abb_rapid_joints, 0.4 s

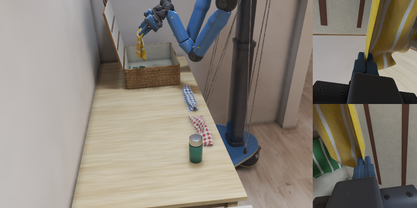R joints -13 15 143 -10 -107 -83, 530 -154 374, 77 0 -64, 64 -4 77, 3. L joints -39 22 128 -30 -105 -72, 533 -9 373, 77 1 -64, -64 1 -77, 6. Torso joints 716. Base. Camera 569 1752 926, -5 -86 -52, -99 9 -6
T_ROB_R: MoveAbsJ [-12.5,14.7,142.5,-10.0,-107.3,-82.6], vmax, fine, tool0;
T_ROB_R: g_MoveTo 2.7;
T_ROB_L: MoveAbsJ [-38.6,22.4,128.1,-30.0,-105.4,-72.0], vmax, fine, tool0;
T_ROB_L: g_MoveTo 6.4;
Set_torso [716.0];
Set_base [0.0,0.0,0.0];

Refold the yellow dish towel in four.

T_ROB_R: MoveAbsJ [-24.3,17.0,137.1,-18.2,-105.4,-75.4], vmax, fine, tool0;
T_ROB_R: g_MoveTo 0.0;
T_ROB_L: MoveAbsJ [-28.6,19.1,134.2,-23.7,-106.0,-79.4], vmax, fine, tool0;
T_ROB_L: g_MoveTo 4.7;
Set_base [0.0,-0.1,0.0];
